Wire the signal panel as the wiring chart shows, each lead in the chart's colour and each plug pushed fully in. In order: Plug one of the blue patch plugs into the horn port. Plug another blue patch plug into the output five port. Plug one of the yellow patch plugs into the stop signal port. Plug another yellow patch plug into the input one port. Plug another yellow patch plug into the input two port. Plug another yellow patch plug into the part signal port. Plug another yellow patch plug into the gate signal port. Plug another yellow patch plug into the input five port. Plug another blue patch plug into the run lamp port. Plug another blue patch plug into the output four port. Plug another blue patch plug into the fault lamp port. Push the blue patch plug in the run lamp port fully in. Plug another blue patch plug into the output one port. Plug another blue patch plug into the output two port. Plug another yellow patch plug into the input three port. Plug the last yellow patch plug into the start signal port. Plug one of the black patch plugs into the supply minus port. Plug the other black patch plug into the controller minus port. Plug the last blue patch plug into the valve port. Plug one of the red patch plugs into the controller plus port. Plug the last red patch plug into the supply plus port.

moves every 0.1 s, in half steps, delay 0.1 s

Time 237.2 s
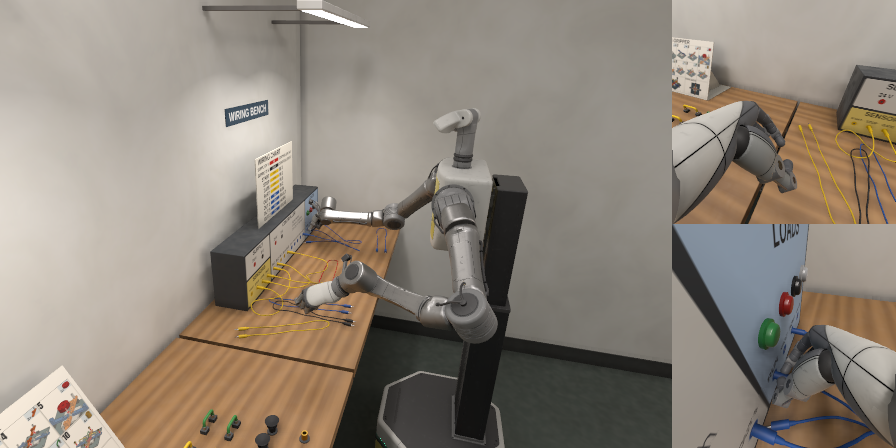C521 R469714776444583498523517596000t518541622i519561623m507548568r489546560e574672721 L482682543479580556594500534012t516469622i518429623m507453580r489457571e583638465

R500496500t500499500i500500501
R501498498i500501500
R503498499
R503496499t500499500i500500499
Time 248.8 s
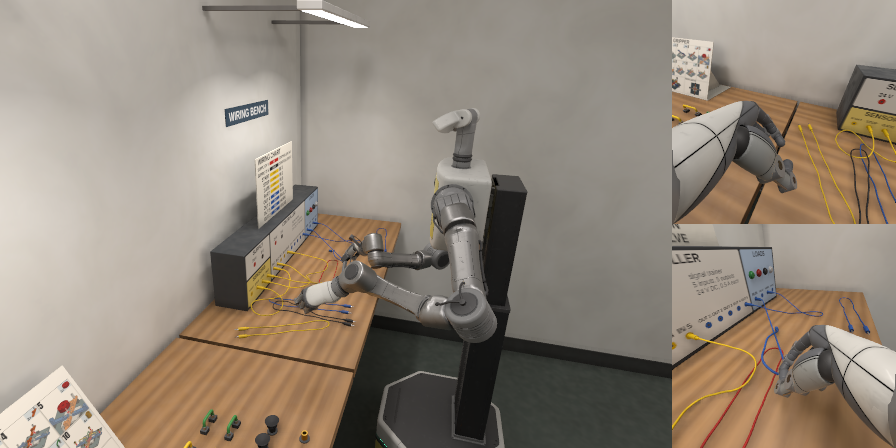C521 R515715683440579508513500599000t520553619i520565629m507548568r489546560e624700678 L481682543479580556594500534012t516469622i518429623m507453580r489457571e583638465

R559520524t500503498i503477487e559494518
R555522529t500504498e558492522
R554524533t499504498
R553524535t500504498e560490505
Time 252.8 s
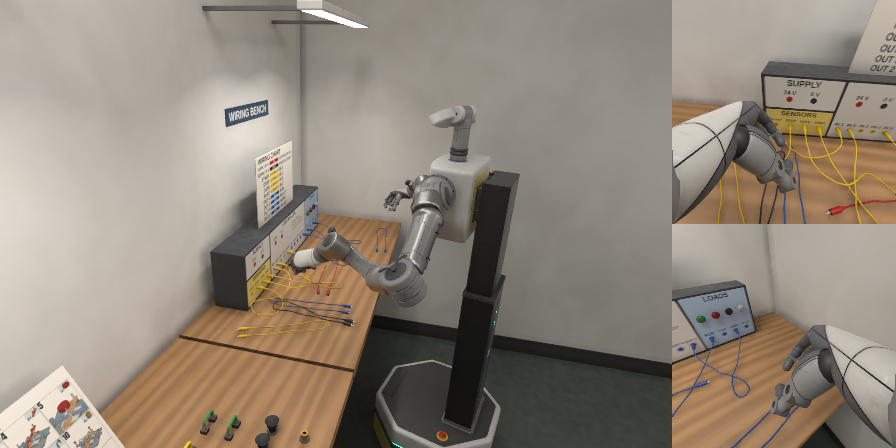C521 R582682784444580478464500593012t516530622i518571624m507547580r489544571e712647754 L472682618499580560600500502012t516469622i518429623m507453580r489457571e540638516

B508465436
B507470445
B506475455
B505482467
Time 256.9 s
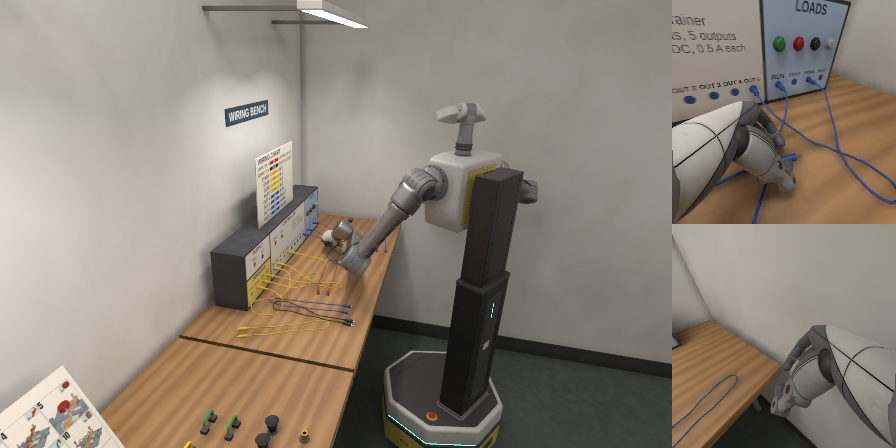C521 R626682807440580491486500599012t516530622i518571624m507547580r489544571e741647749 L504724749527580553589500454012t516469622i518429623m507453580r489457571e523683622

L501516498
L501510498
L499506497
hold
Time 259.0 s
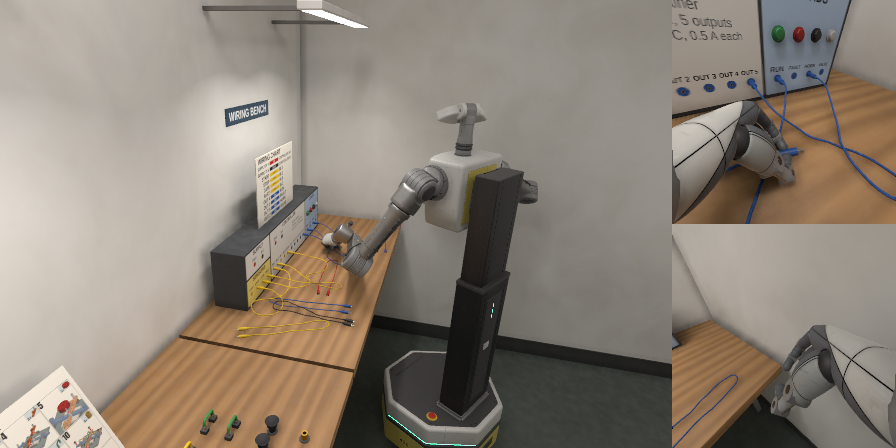C521 R626682807440580492486500599012t516530622i518571624m507547580r489544571e741647749 L504727749527580553589500454000t518460622i519439624m507453573r489457565e524684623

L501486496t501489496m500500497r500499497
L501472498t501490497i502510496m500500497e485488499
L499460497501492498500t500494498i501506497m500499497r500499498e489490502
L501454498500484496500t500495499i501505498
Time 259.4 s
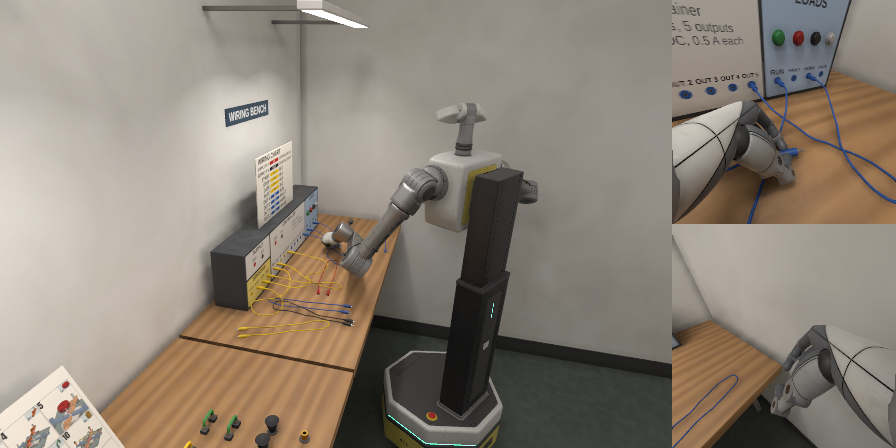C521 R626682807440580492486500599012t516530622i518571624m507547580r489544571e741647749 L504723749527580554589500455000t518461622i519439624m507453569r489456562e523682622

L501456498498466493500t500494498i501506497r500498499
L499460497496450492500t501492497i502508496
L495464496495444490500t501491497i502509496e549530552
L491466497496442488500t501490496i502510495e543522561
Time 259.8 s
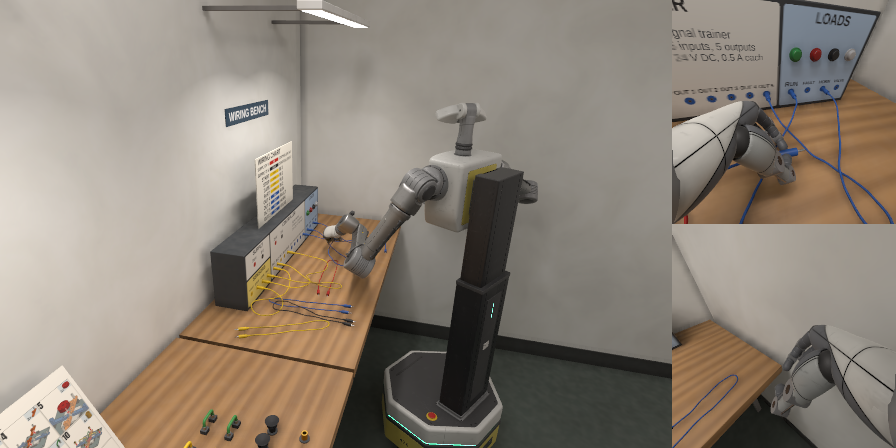C521 R626682807440580492486500599012t516530622i518571624m507547580r489544571e741647749 L503714749515580558598494482000t518461622i519438624m507452568r489454561e531688629

L485470494498442489500t501489496i501511495e544516565
L479474492500442489500t501488495i501512494e542510569
L475480493500442489500t501488495e537506572
L472486494502442490500t501488495e515494568
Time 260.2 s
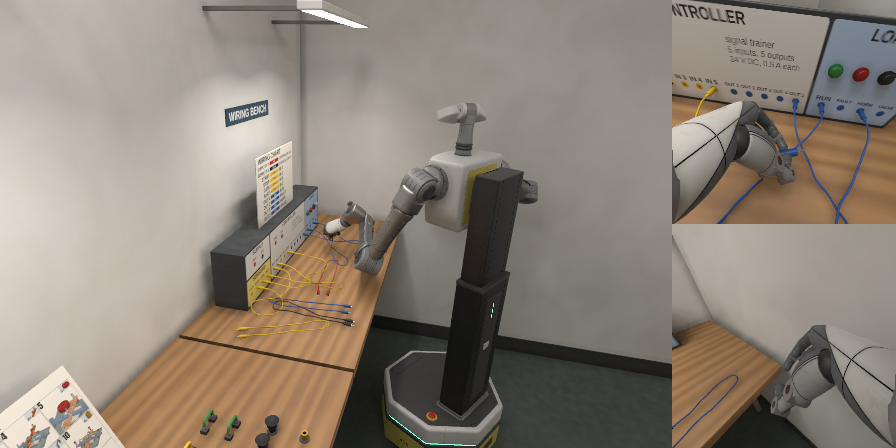C521 R626682807440580492486500599012t516530622i518571624m507547580r489544571e741647749 L498708748497579561595484525000t518461622i519439624m507452568r489453561e540690642

L470492493503440491500t501488496e501486560
L466496494503440491500e508484565
L466500494503442491500e518486566
L470502495505442491500e520484567
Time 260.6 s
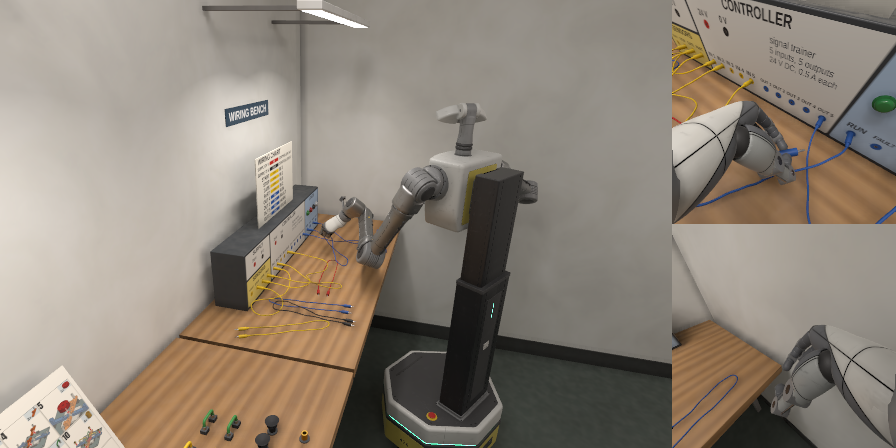C521 R626682807440580492486500599012t516530622i518571624m507547580r489544571e741647749 L490707746477579557574476563000t518460622i519439624m507452568r489453561e542688655

L469502497507442492500e521480570
L468504499509442493500e524476573
L468508499508440495500
L466512500508444496500
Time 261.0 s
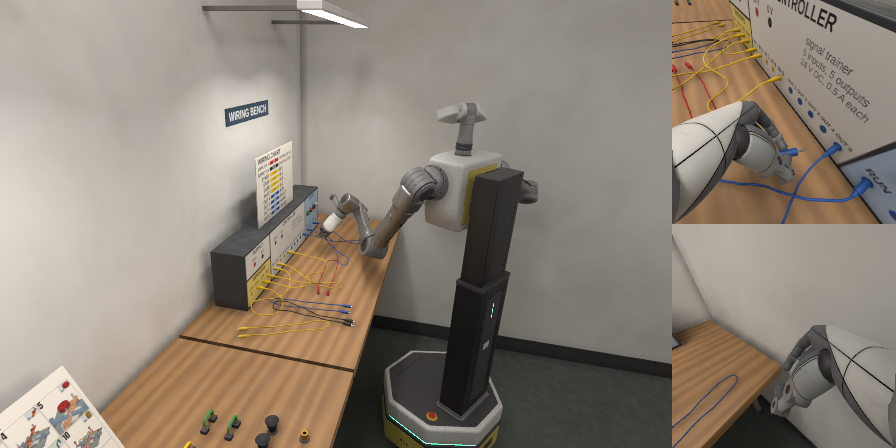C521 R626682807440580492486500599012t516530622i518571624m507547580r489544571e741647749 L482708746456577546534467588000t518460622i519439624m507452568r489453561e547683670

L452518503505466498500
L443524504
L452522503
L469514503
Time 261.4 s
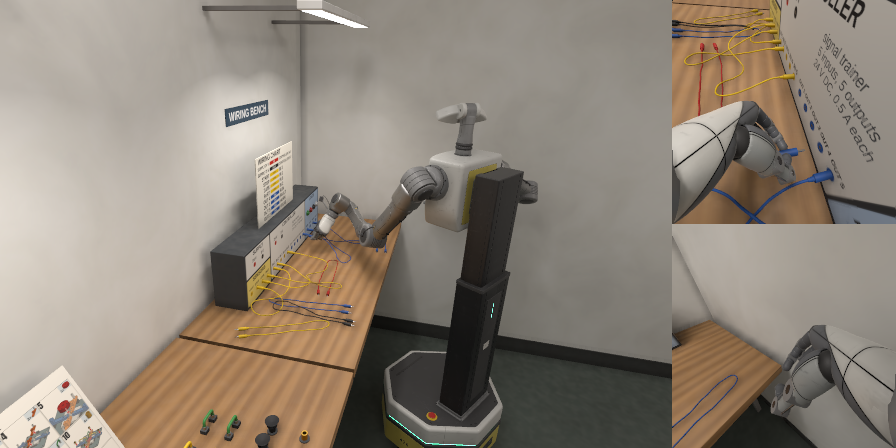C521 R626682807440580492486500599012t516530622i518571624m507547580r489544571e741647749 L471713747450577540519465592000t518460622i519439624m507452568r489453561e543677677

L484506503
L494502500t501490496i502510495
Lt500494498i501506497r499500499
L499500497t500495498
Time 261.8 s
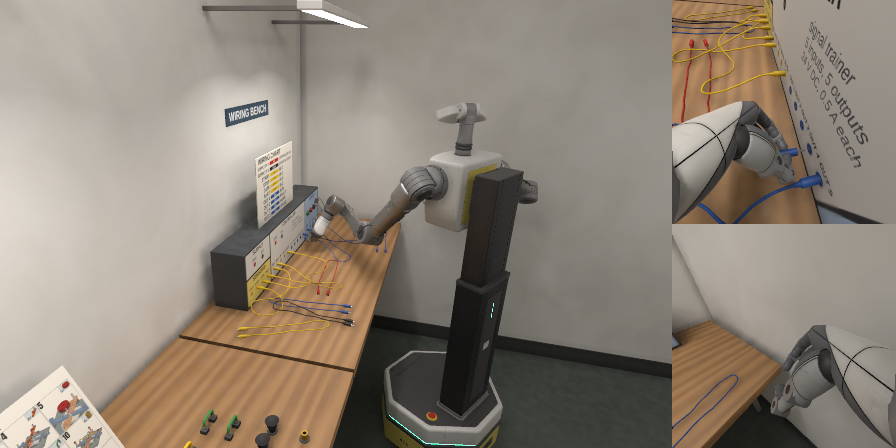C521 R626682807440580492486500599012t516530622i518571624m507547580r489544571e741647749 L468714748450577540520465591000t518461622i519439624m507452568r489453561e541676677

Lr499500500
Li501506497r500500501
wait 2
L497498497501500498500
L495498496
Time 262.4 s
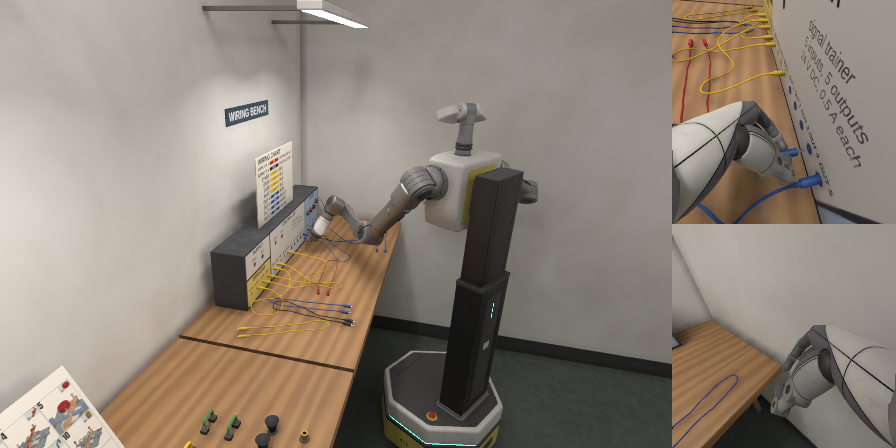C521 R626682807440580492486500599012t516530622i518571624m507547580r489544571e741647749 L468715748451577541520464591000t518461622i519439624m507452568r489453561e541676677

L493500497501500498500
L492500499
L491498501
L491496501
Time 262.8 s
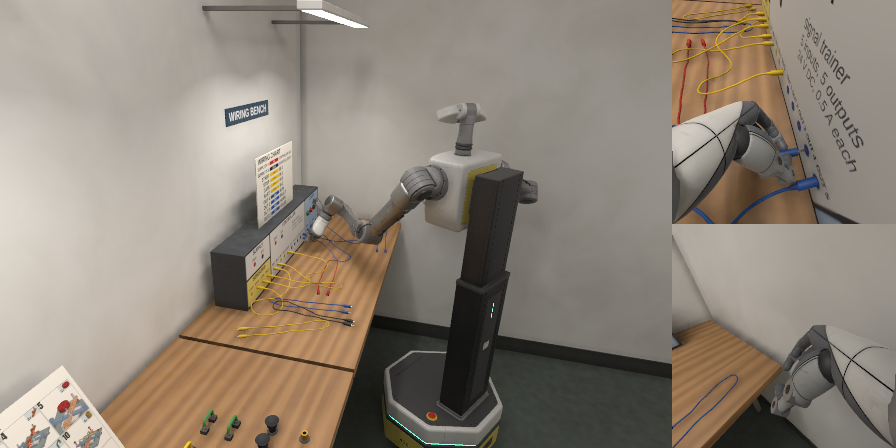C521 R626682807440580492486500599012t516530622i518571624m507547580r489544571e741647749 L466715748452577541519464591000t518461622i519439624m507452568r489453561e540675678

hold
Li501505498m500500501
L497498497
hold
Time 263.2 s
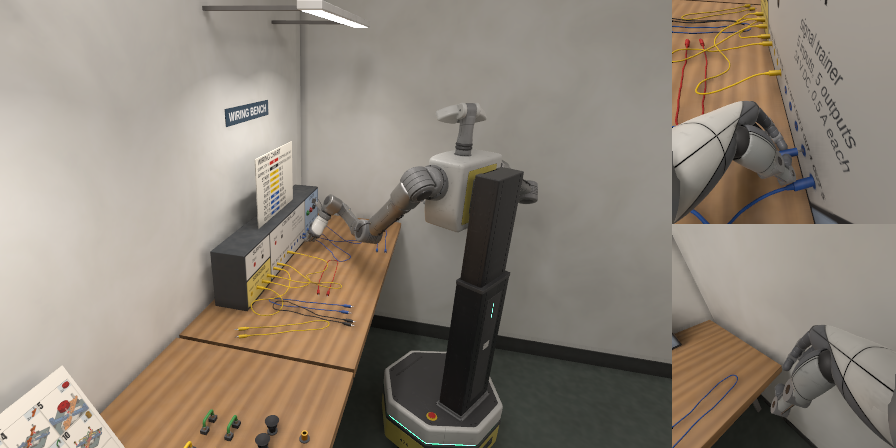C521 R626682807440580492486500599012t516530622i518571624m507547580r489544571e741647749 L466714749451577541519464591000t518461622i519439624m507452569r489453561e540674678

Lt501493498i501506497
Lt501492498i501507497m500500499
Lt501491497i502509496
L499500497t501487495i502512494
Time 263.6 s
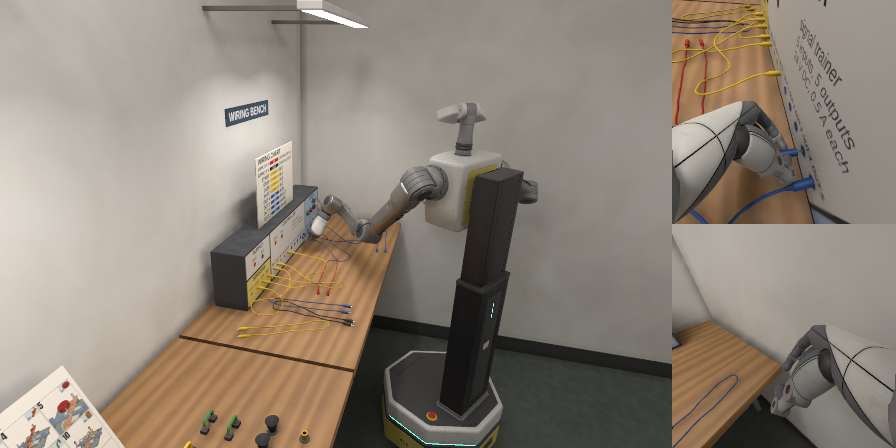C521 R626682807440580492486500599012t516530622i518571624m507547580r489544571e741647749 L466714748451577541519464591000t518461622i519439624m507452568r489453561e540674678

Lt502483493i503516491
L496498499t502481492i504518490
L494498500t502478490i504520488
L489498500t503476488i505522486r500500499
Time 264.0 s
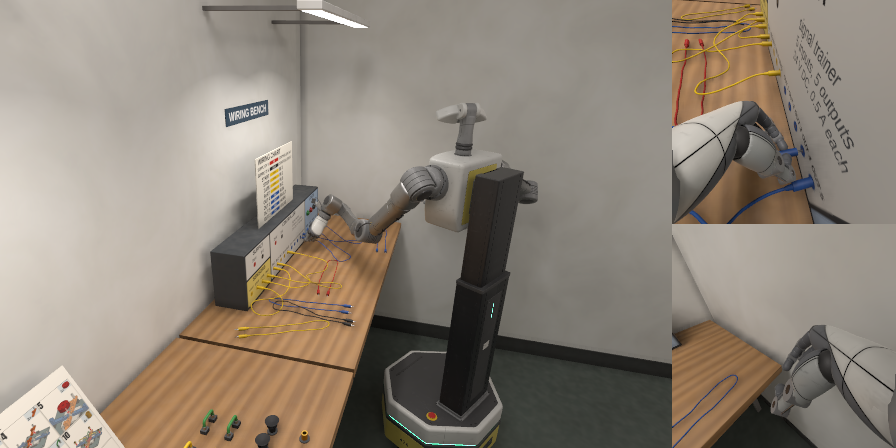C521 R626682807440580492486500599012t516530622i518571624m507547580r489544571e741647749 L465715749451577541519464591000t518460622i519440623m507452568r489453561e539674679

L487500500t503473487i505524485
L485498499t503473487i505523485
L483498500t503473487
L485498501t503473487
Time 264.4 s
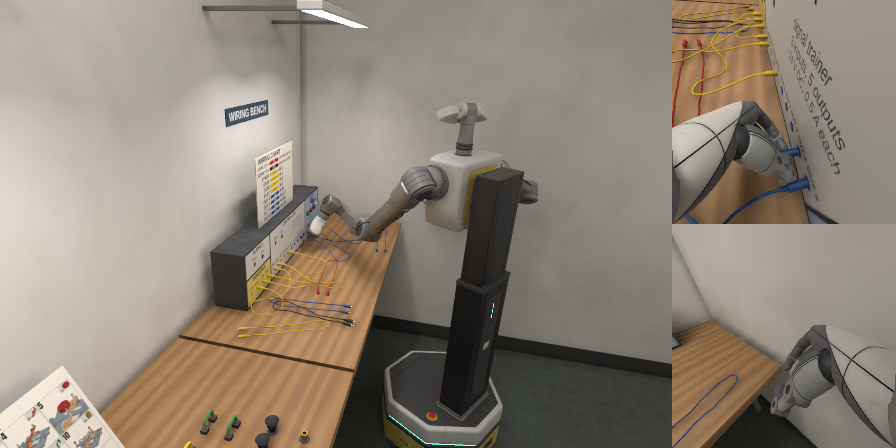C521 R627682807440580492486500599012t516530622i518571624m507547580r489544571e741647749 L463715749452577541520464591000t518460622i519440623m507452568r489453560e538672680

L487498500t503473487
Lt503473487
Lt503473487
Lt503473487
Lt503473487
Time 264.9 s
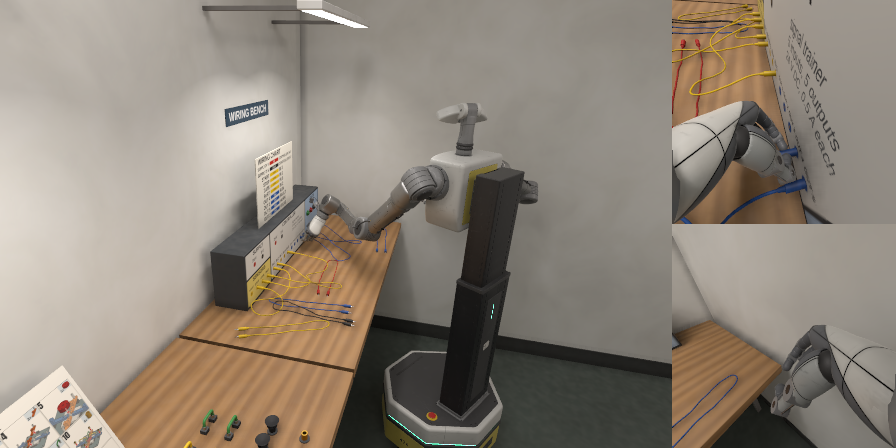C521 R627682807440580492486500599012t516530622i518571624m507547580r489544571e741647749 L463714749452577541520464591000t518460622i519440623m507452568r489453560e538672680

Lt503473487
Lt503473487
Lt502479491i503518490
L493500497t501493497i501507497
L497500497t500501500i499500500
Li499499500
L499498497i500499500
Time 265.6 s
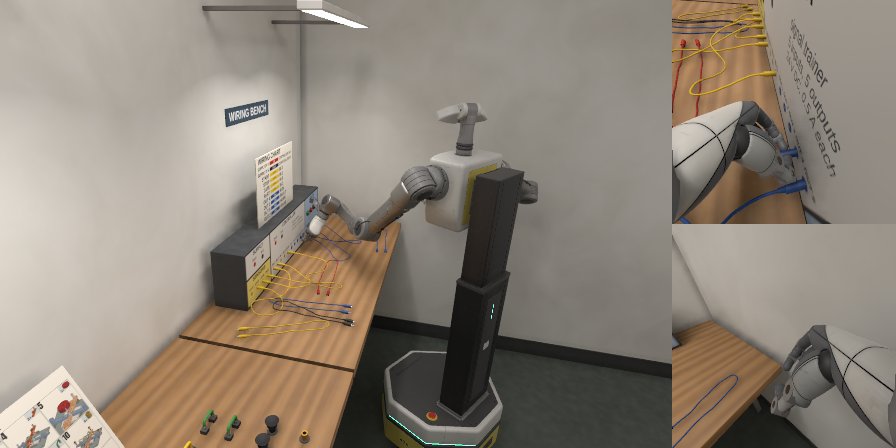C521 R626682807440580491486500599012t516530622i518571624m507547580r489544571e741647749 L463715749451577541519464591001t517463622i519439623m507452568r489453560e538672680

Lt500499500i500499500
L502490494t500502500i500497500
L507470486t499506500i499492500m500501504r500501503
L517452478500502500500t499507499i499491500m500501507r500501505e499514480
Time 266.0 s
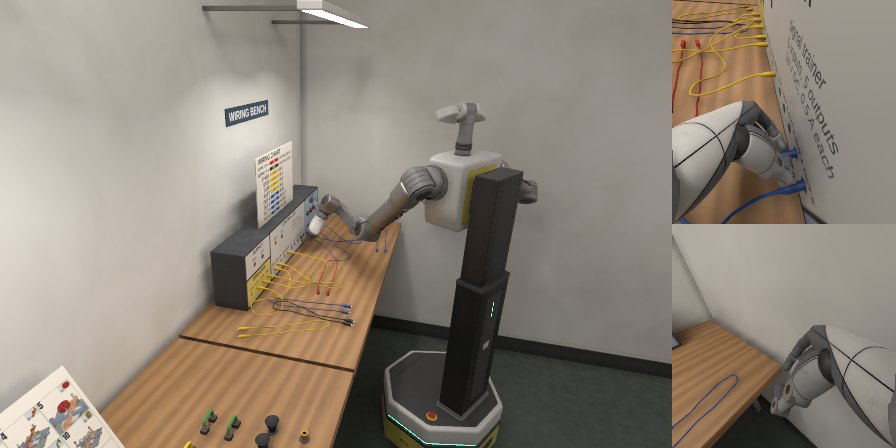C521 R626682807440580491486500599012t516530622i518571624m507547580r489544571e741647749 L463713749451577541519464591004t517464622i519437623m507452568r489454560e538673679

L543446477497512501500t499504500i499494500m500502508r500501506
L567446476495524502500m500500507r500501506
L574450462492540505500m499500505r501501505
L569458442489552507500r501501504e511552408
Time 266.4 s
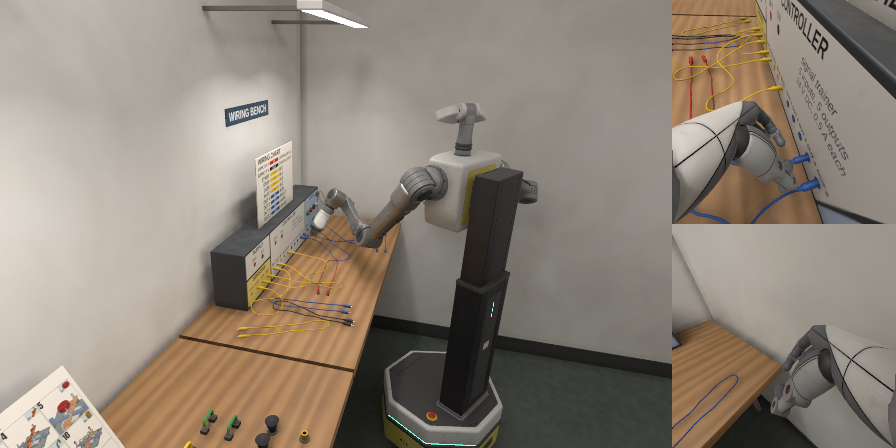C521 R626682807440580491486500599012t516530622i518571624m507547580r489544571e741647749 L474701744456578545532467589012t516469622i518429623m507453578r489455568e542682668

L544466416489556507500r500501503e493546382
L517472397490558509500e478536364
L501476389491560512500m500499501e471524350
L495476387491560512500e470510341
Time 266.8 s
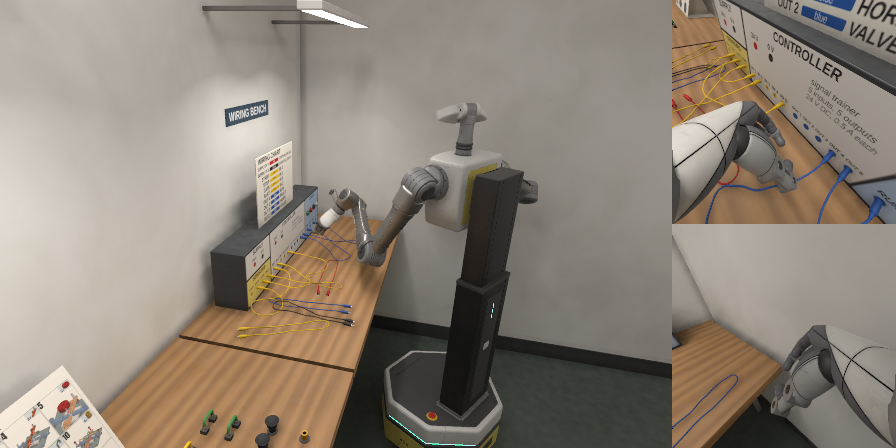C521 R626682807440580491486500599012t516530622i518571624m507547580r489544571e741647749 L482694725472579555568477569012t516469622i518429623m506453579r489457571e539691639

L494474389493558512500e472494336
L494474389495558513500e477476327
L494474389498558512500e484458319
L494474389498560512500
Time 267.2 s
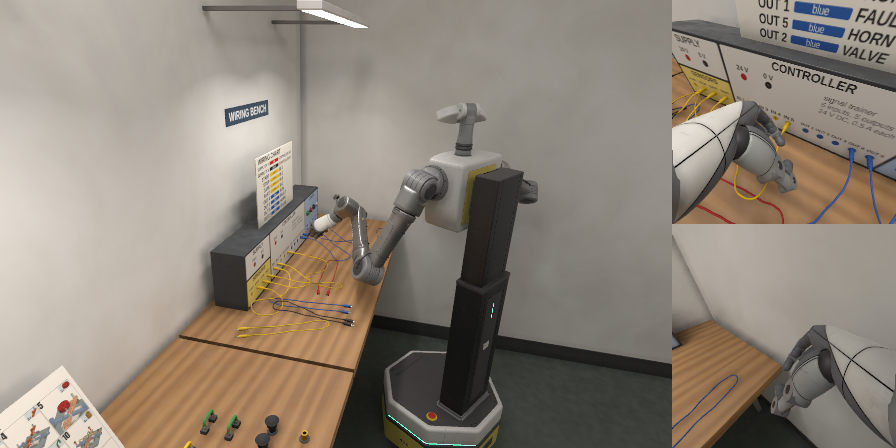C521 R626682807440580491486500599012t516530622i518571624m507547580r489544571e741647749 L482689702489580559593488534013t516469622i518429623m506453580r489457571e534686601

L493474388500560513500
L494474391501556513500
L496476409504548512500
L497482435505536508500
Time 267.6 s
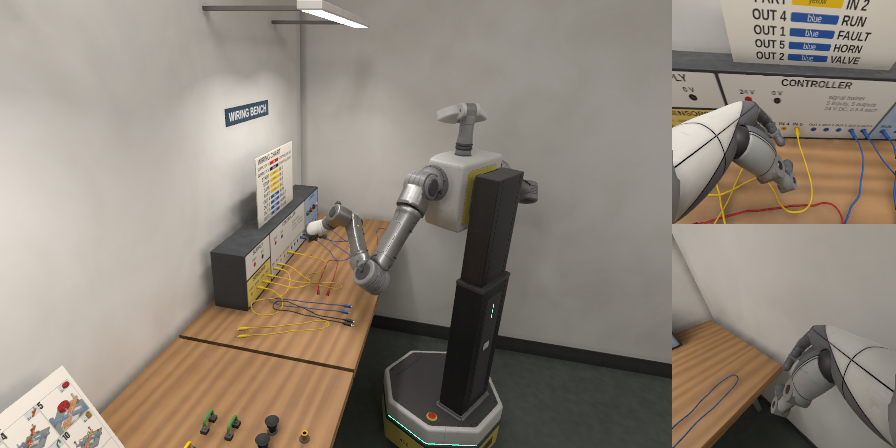C521 R626682807440580492486500599012t516530622i518571624m507547580r489544571e741647749 L481684678507581559600497491013t516469622i518429623m506453580r489457571e536666564

L498490465503518503500
L499496487
hold
hold
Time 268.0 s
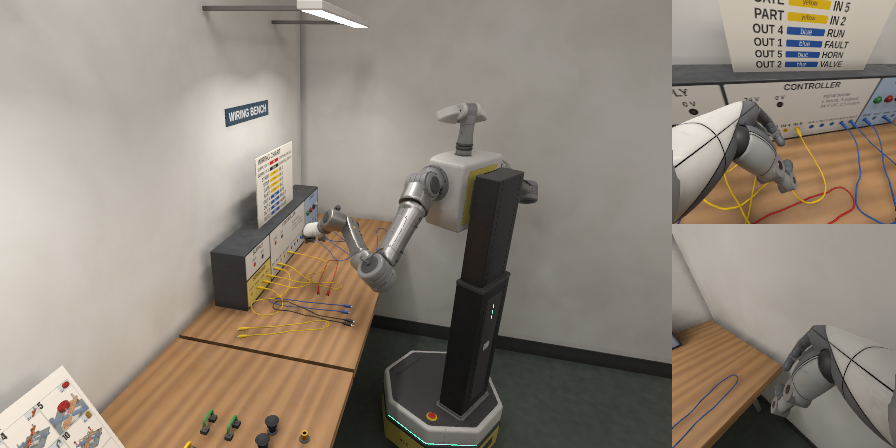C521 R626682807440580492486500599012t516530622i518571624m507547580r489544571e741647750 L481682672513580559598500479013t516469622i518429623m506453580r489457571e536660558

hold
B499503507
B498507520
B496512534
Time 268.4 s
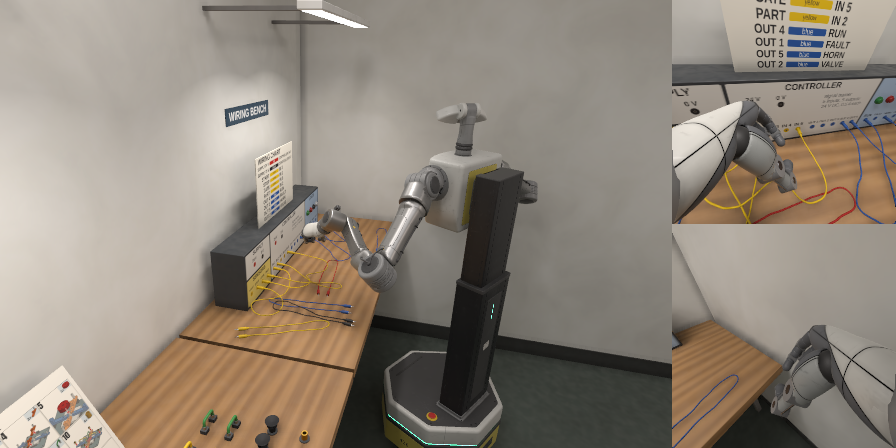C521 R624682807440580490485500599012t516530622i518571624m507547580r489544571e738647751 L480682669511580559598500481013t516469622i518429623m506453580r489457571e539660554

B494517546
B493522556
B492524564
B491526569
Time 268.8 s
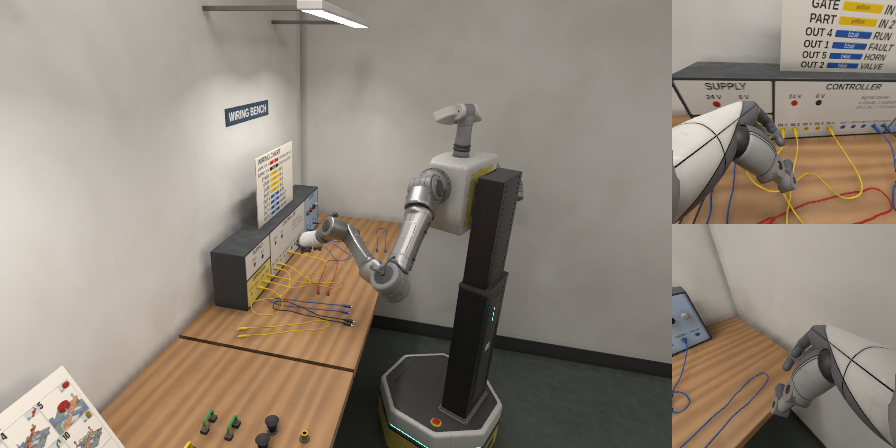C521 R596682795442580482470500595012t516530622i518571624m507547580r489544571e715647758 L475682638502580560600500496013t516469622i518429623m506453580r489457571e552660530

B490527572
B490526572
B491525568
B492523561
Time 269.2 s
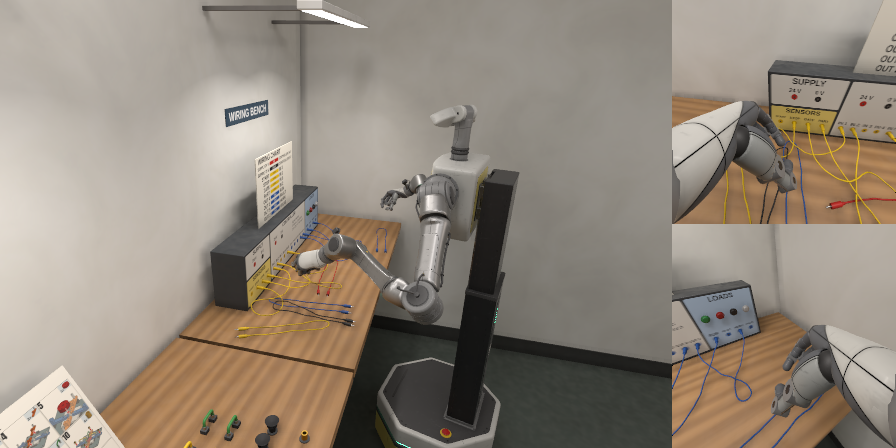C521 R557682768449580468448500585012t516530622i518571624m507547580r489544571e685647762 L478682587488580559598500520013t516469622i518429623m506453580r489457571e575660504

B493520553
B495515542
B497510529
B498506515
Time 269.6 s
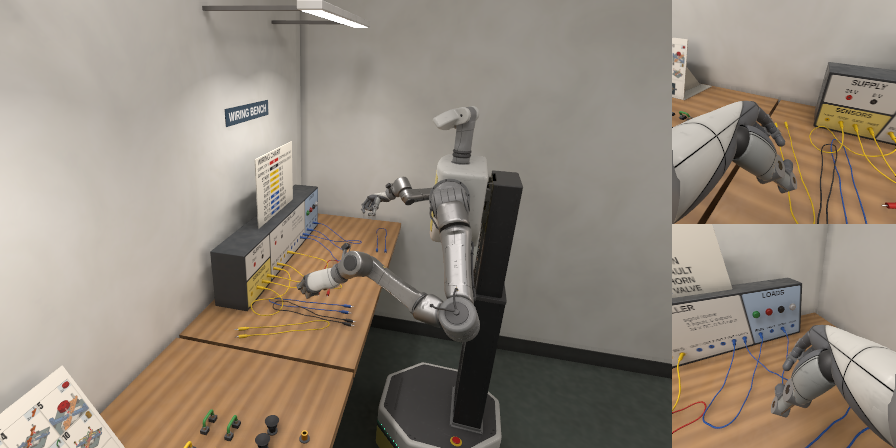C521 R540681751453580463438500578012t516530622i518571624m507547580r489544571e667647761 L484682561481579558595500532013t516469622i518429623m506453580r489457571e591660491

hold
hold
hold
hold
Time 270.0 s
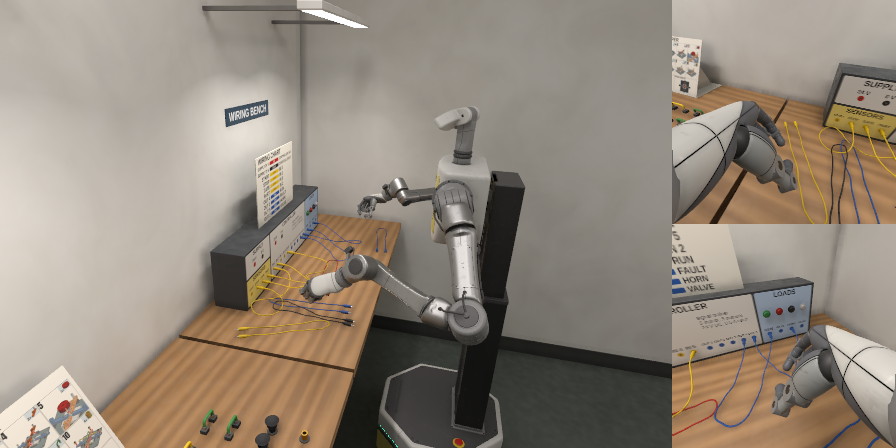C521 R538682750454580462437500577012t516530622i518571624m507547580r489544571e666647761 L485682558480580557594500534013t516469622i518429623m506453580r489457571e592660490

hold
R505500498500498500500
R523510500500490500500
R544524503500478500500
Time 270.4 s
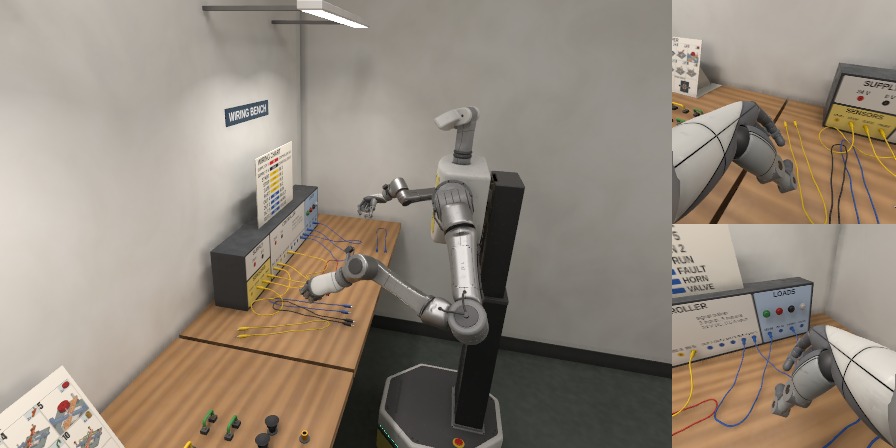C521 R539682749454580461435500576012t516530622i518571624m507547580r489544571e668645761 L485682558480580557594500534013t516469622i518429623m506453580r489457571e592660490

R565536503500466500500
R578544502500460500500
R588552503500454500500
R591560502500450500500
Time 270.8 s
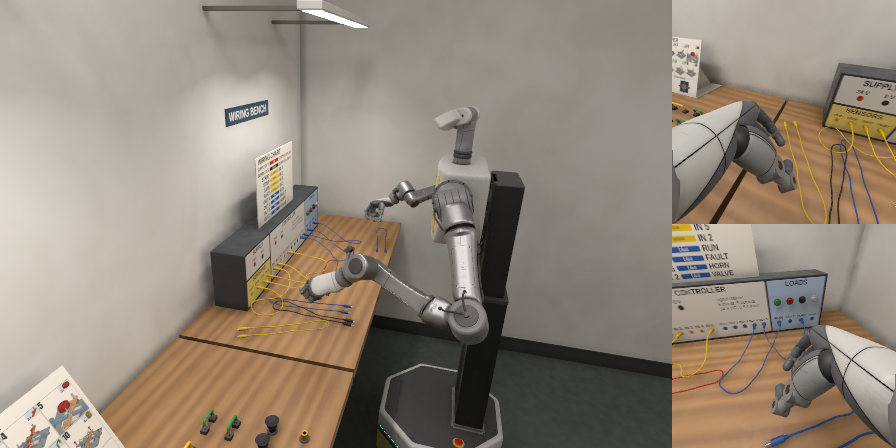C521 R557693750469580449415500553012t516530622i518571624m507547580r489544571e677623764 L485682558480580557594500534013t516469622i518429623m506453580r489457571e592660490

R580572502497450501500
R567580504498452499500e407426549 Le500500500
R547576507500460500500e416480535 Le500500500
R526572503501468498500e436520523 Le500500500
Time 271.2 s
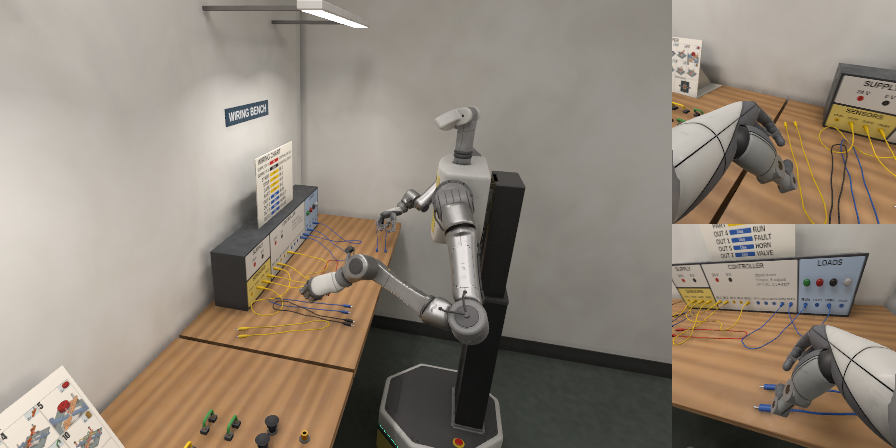C521 R570707750485580442403499524012t516530622i518571624m507547580r489544571e662608773 L485682558480580557594500534013t516469622i518429623m506453580r489457571e592660490

R510554502501482498500
R505532498
R503516497
hold
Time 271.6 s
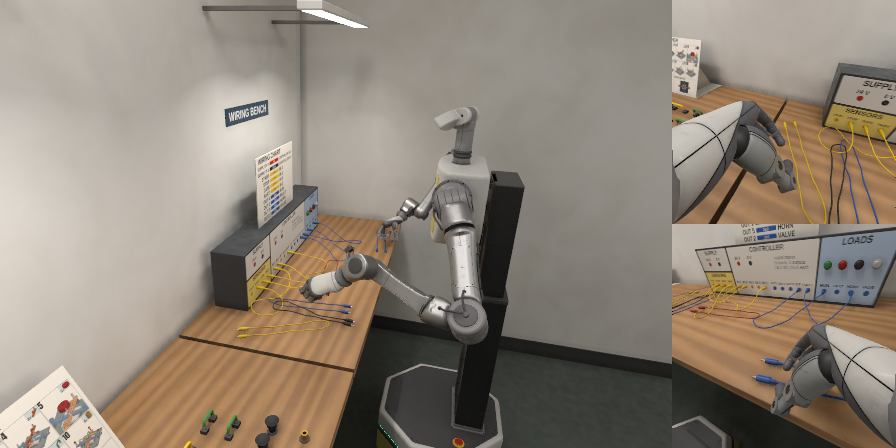C521 R573718750492580440401500513012t516530622i518571624m507547580r489544571e657613774 L485682559480580557594500534013t516469622i518429623m506453580r489457571e592660490

hold
hold
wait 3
R501498496
hold
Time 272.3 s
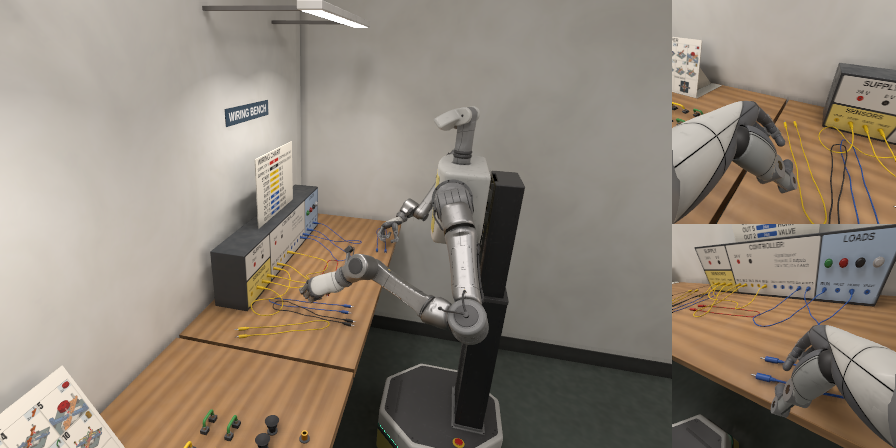C521 R573718750492580440401500513012t516530622i518571624m507547580r489544571e657613774 L485682559480580557594500534013t516469622i518429623m506453580r489457571e592660490

hold
hold
R496502483500498500500
R488506468
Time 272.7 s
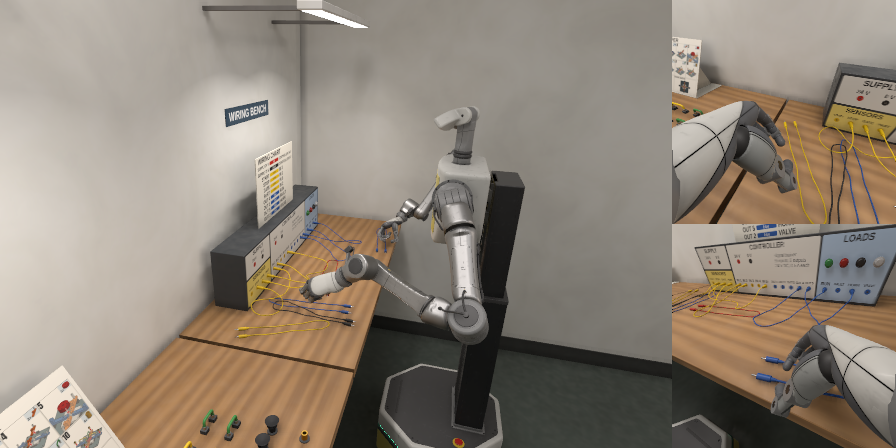C521 R572719748493580440401500512012t516530622i518571624m507547580r489544571e657614774 L485682559480580557594500534013t516469622i518429623m506453580r489457571e592660490

R483512460
R484516458500498500500
R490520469
R497522486
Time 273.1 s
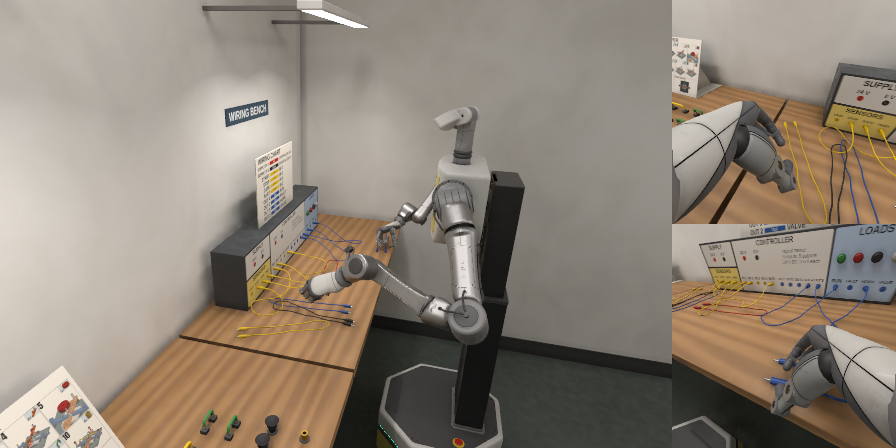C521 R569723740494580440401500511012t516530622i518571624m507547580r489544571e657621774 L485682559480580557594500534013t516469622i518429623m506453580r489457571e592660490

R500522496
R501518498
R501510498
R503504499
